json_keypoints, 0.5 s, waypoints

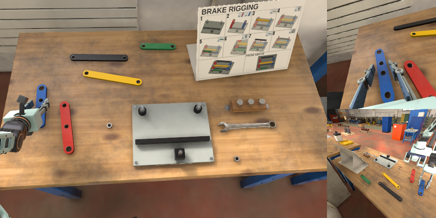R 639 94 886, 72 -7 -69, -9 -100 0, 48. Base. Camera 132 -231 1812, 38 -14 -91, -23 -97 5
{"arm": {"points": [552.8, 102.8, 968.3, 642.6, 128.0, 885.6, 636.2, 60.7, 885.8]}, "base": [0.0, 0.0, 0.000]}

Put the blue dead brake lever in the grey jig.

{"arm": {"points": [552.7, 102.3, 957.7, 642.5, 128.0, 875.2, 636.5, 60.7, 875.2]}}
